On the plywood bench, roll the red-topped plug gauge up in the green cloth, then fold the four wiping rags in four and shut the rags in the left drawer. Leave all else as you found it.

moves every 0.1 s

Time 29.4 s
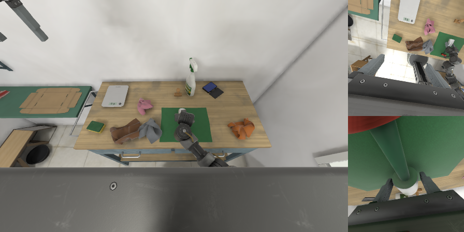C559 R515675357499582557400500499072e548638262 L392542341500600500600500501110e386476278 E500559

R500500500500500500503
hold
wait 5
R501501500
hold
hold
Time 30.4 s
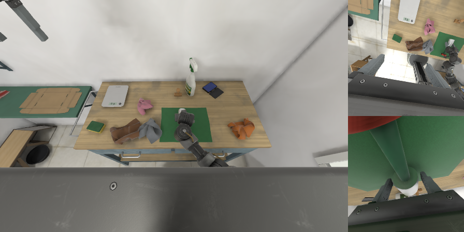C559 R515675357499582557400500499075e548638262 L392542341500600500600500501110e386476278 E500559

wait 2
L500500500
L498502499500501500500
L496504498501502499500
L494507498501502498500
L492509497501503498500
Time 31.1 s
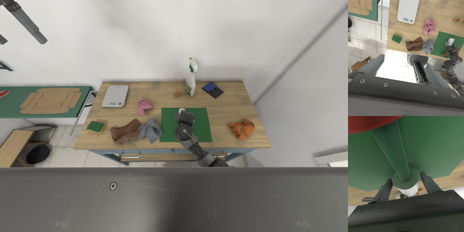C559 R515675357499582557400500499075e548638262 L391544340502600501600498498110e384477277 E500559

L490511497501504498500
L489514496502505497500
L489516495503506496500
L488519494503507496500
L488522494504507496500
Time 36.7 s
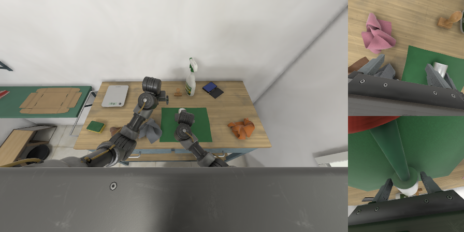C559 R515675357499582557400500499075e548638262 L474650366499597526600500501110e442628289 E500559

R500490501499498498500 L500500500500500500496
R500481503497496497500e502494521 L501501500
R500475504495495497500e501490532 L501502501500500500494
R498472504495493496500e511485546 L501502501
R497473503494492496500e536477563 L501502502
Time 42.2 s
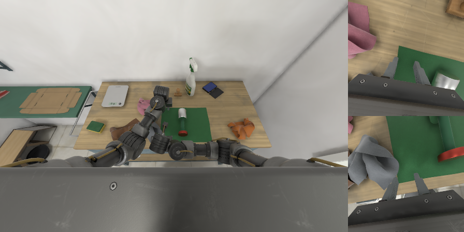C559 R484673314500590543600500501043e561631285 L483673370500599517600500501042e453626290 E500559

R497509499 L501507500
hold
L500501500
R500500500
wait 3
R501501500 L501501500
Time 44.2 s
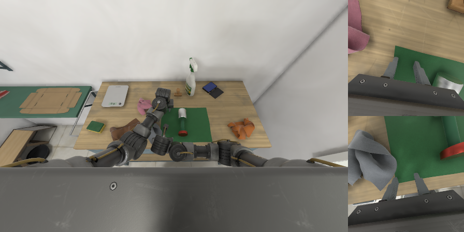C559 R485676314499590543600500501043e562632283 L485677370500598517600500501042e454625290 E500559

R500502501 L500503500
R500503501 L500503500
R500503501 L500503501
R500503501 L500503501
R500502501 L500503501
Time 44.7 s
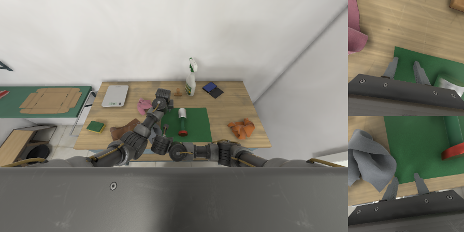C559 R485678315499590543600500501043e561632283 L485679371500598517600500501042e455625290 E500559

R500502501 L500503500
R500502501 L500503500
R500503502 L500503500
R500503502
hold
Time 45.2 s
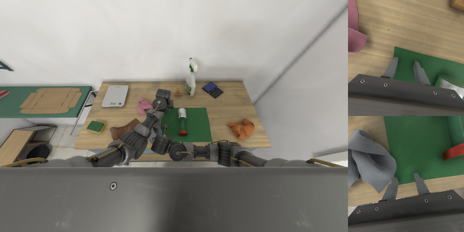C559 R485679315499590543600500501043e561632283 L485679371499598518600500501042e455625290 E500559

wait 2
R500503502500500500496 L500503500500500499496
hold
R500503501 L500504500
R501503501500500500497
hold
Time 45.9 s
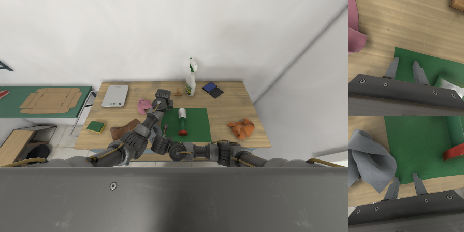C559 R485679316499590543600500501036e561632283 L485679371500598518600500501038e455625290 E500559

L500503500
R501503501499500500497 L500503500499500500495
R502503501 L501503500
R503503501500500500495 L503503501500500500495
R504503501 L503503500
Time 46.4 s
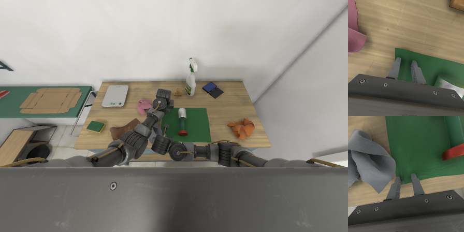C559 R485679316499590543600500502029e562632283 L486679371499598518600500501028e455625291 E500559

R504503501500500500496 L503504500500500499495
R504503501 L503503500
R504503501499500500495 L503503500499500500495
R504503501 L504504500
R504503500500500499495 L504503500500500500495
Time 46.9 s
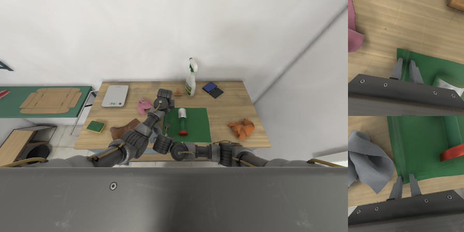C559 R487679316499591543600500501015e563632282 L487679371499599517600500501014e456624291 E500559

R504503500500500499500 L504503500
R503503501500500500496 L503503500500500499495
R504503501 L503504500
R504504501500500500496 L503503500500500500497
R504503501 L503503500
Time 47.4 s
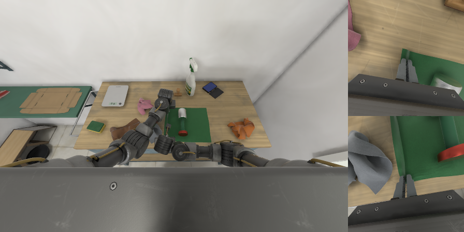C559 R488679316499590543600501502007e565632283 L488679371500598518600500501003e457624291 E500559

R505503501499500499500 L503504500499500500495
R505504501 L503504500
R505503500 L503503500
R505504500 L503503500
R504504501 L503504500
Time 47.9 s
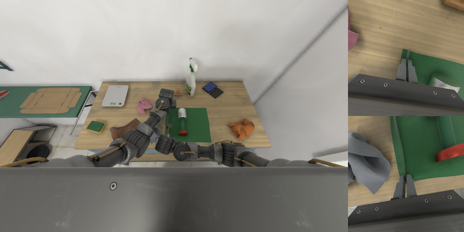C559 R489679316499590543600500502006e566632282 L490679371500598517600500501002e458624292 E500559

hold
R503503501 L501503500
hold
hold
hold
hold
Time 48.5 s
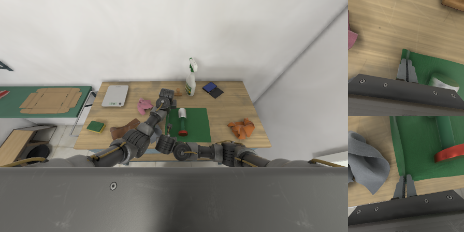C559 R489678316499591543600500502006e566632282 L490679371500598517600500501002e458623292 E500559

Le493502500
Le489502501
Le488500503
Le491498504
Le491497506
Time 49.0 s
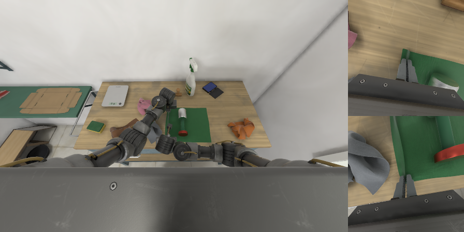C559 R490679316499591542600500502006e566632282 L490679371500598518600500501002e454623293 E500559

Le491496508
Le491495510
L500503500e491493512
Le492491513
Le492488515
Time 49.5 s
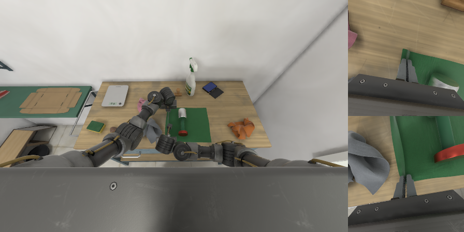C559 R490678316499591543600500502006e566633282 L490679371500598518600500501002e450620298 E500559

Le492486517
Le491485519
Le493486517
hold
hold
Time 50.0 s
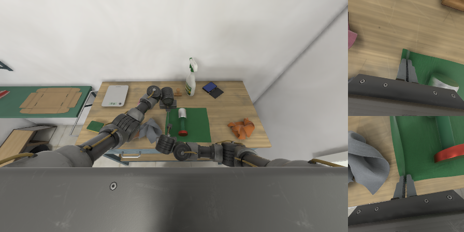C559 R490678316499591543600500502006e566632282 L490679371500598517600500501002e447614306 E500559

R502502501 L500502499
R502501501 L501501500
R502499501 L501499500500500500500
R503496500 L502496500
R504491500500500500495 L504491500501500499500
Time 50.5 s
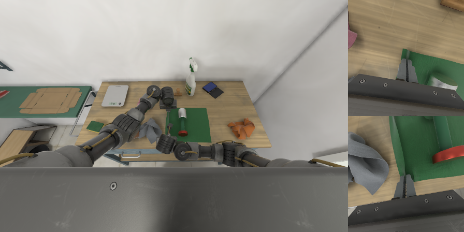C559 R491677315500591542600500502005e567632282 L490678371500598517600500501002e447614305 E500559

R506485500500500501500 L506485500501500498500
R508480500 L508481499501500498500
R510479500500500502500 L510479500501500498500
R512479501 L512479500501500497500e509497500
R514481501500501502500 L514480500502499497500
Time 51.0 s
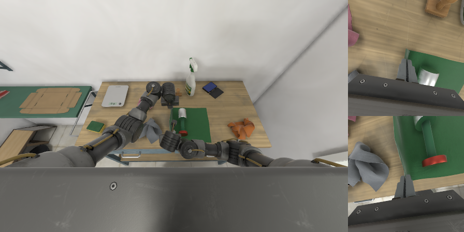C559 R495668316497591542600502502003e571631284 L495668371504598520600495501002e451614304 E500559

R517483501500501502500 L516483500502499497500
R519486500500500502500 L520486500501500497500
R522489500500500502500 L522488500501500497500e510494504
R522492500500500502500 L523491500502500496500e507494504
R522496501500500502500 L522496500502500496500
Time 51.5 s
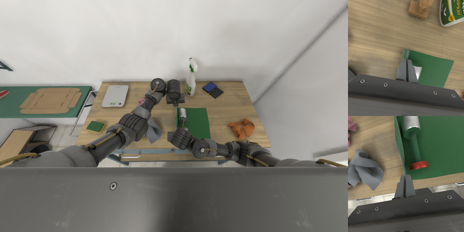C559 R505662316494591542600506501003e581631282 L505662371510597523599490502002e456612305 E500559

R521500501500500502500 L521500500502500496500
R521502501500500503500 L520502500502500496500
R519503500500500503500 L519502500502500496500
R516503500 L516502500502500496500
R513502500501500502500 L514502500502500497500
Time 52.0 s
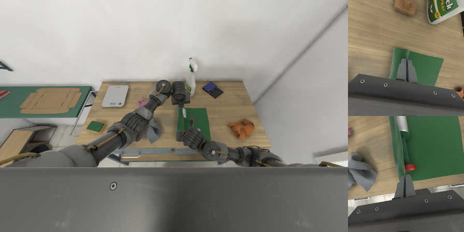C559 R514662316490590542599510501003e591632275 L515663371515595526599484501002e457611305 E500559

R512502500 L512502500501500497500
R512501501 L512501501501500497500
R512501501500500501500 L512501500
R512501500 L511501500501500498500
R510501500500501501500 L510501500501500498500
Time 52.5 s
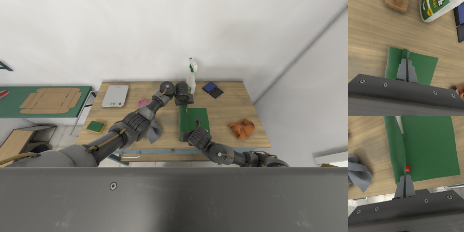C559 R521663316488590542599512501003e597632269 L521664371519594527598480501002e459611305 E500559

R507501500500500501500 L507501500
R504501501500500501500 L505501500501500499500
R502500500
L501500500
hold
hold
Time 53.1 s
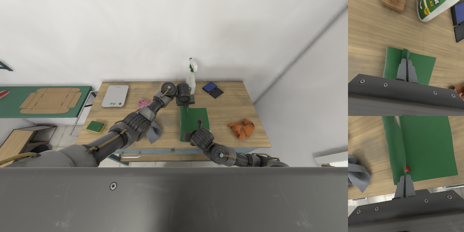C559 R522663316487590542599513501003e598632266 L522664371520594528598479501002e460611305 E500559

R501500500500500499510 L501499500500500500510
R502500500500500497508 L501499500500500499508
R503500500500500495500 L503499500
R504500500500500493515 L504499500501499499511
R506499500500500492500 L506498500501499499500
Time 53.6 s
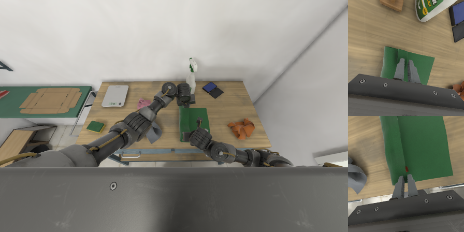C559 R524663316493590542600507501011e599630272 L524664371521594529598478501010e460611305 E500559

R508499500500500493518 L508498500501500498518
R511500499500500495500 L511498500501500497500
R513500499499500497503 L513498500501500496503
R515500500 L515498499500500496500
R515500500500500500503e513497494 L516498500500500496503
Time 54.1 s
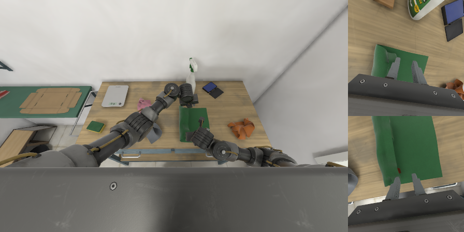C559 R530663317500591542600499501035e602628274 L530663371526592530596472502034e462610305 E500559

R516500500e515495494 L516498500500500496500
R517500500e515496492 L516499500500500495500
R517501500e513498489 L516500500500500494500
R517501500e512498489 L515501500501500494500
R515502500 L514501500501500494500
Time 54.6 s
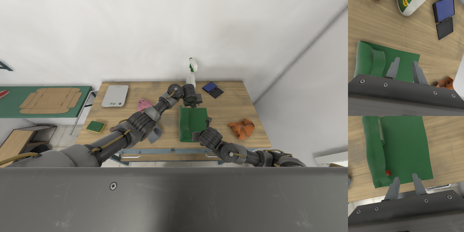C559 R538663317500591542600500501035e609627269 L538662372534589530593464501034e465609305 E500559

R513502501 L512501500500500495500
R509502500 L509502500500500496500
R506501500 L506501500500500497500
R502501500
hold
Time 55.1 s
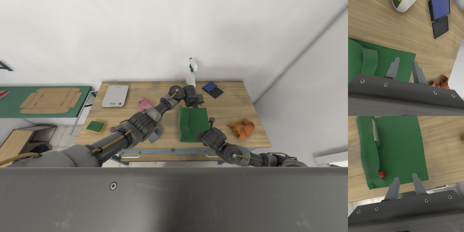C559 R542664317500591542600500501035e611626266 L541663372539587530591459502034e466609304 E500559

hold
hold
hold
hold
hold
